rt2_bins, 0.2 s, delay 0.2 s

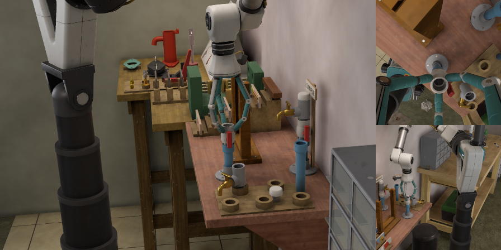R 337 -238 947, -1 -5 -100, -29 -96 5, 27, tips 0 -18 196, 17 11 199, -18 11 199. Base. Camera -636 -1492 1550, 52 78 -35, 82 -57 -5

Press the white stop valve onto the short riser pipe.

0 127 125 143 128 128 132 201 128 123 129 133 131 129 123 131 129 128 128 128
